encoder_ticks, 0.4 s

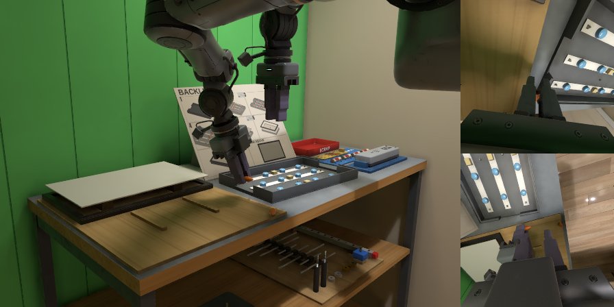R joints 117 20 -119 106 -65 20 -91, 461 -92 218, 0 0 -100, -100 8 0, 24. L joints 83 6 -105 65 -61 15 -25, 527 -45 61, -12 -31 -94, 8 -95 30, 12. Torso joints 602. Base. Camera -152 641 342, 71 -67 -22, -69 -73 0
3384,2275,697,3252,1305,2272,1007,24,2994,2116,857,2784,1359,2222,1764,12,602,0,0,2048

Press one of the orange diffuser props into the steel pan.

3367,2231,705,3208,1307,2277,1012,24,2946,2191,945,2811,1382,2272,1846,0,602,0,0,2048
